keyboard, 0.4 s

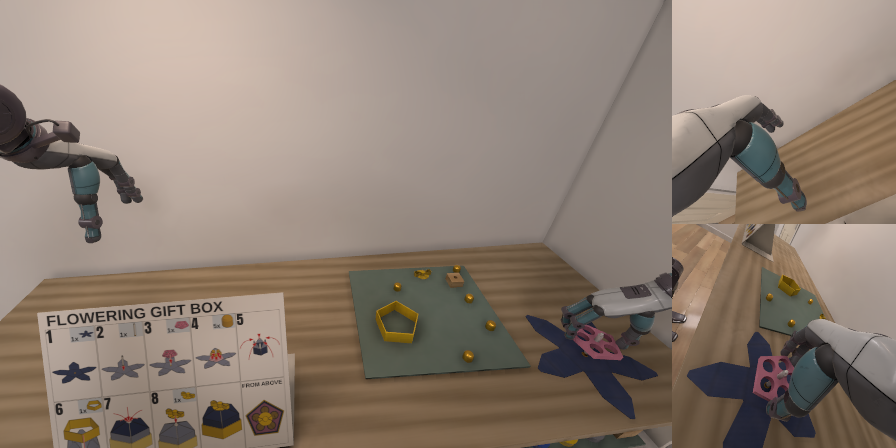R 623 593 415, 1 100 0, -94 1 35, 79, tips 22 7 153, 34 111 155, 9 101 154. L -435 284 473, 0 100 0, 11 0 -99, 119, tips 22 14 152, 30 -130 154, 6 -130 154. Base. Head -6 33. Camera 1481, 0 55 84, 100 0 0

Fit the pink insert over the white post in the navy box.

R> f36 x15 thumb -1 -3 0 middle 0 2 0
